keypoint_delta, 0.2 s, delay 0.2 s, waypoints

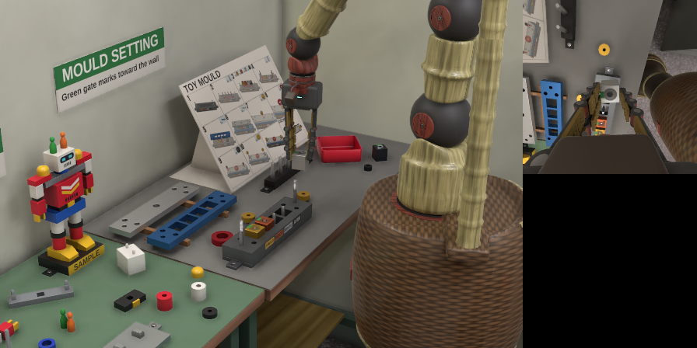R 100 836 1974, 0 100 1, 94 0 -33, 35. Base. Camera 1017, 0 42 91, 100 0 0

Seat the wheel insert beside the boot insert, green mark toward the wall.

R451530421509500502487500494 B500500500
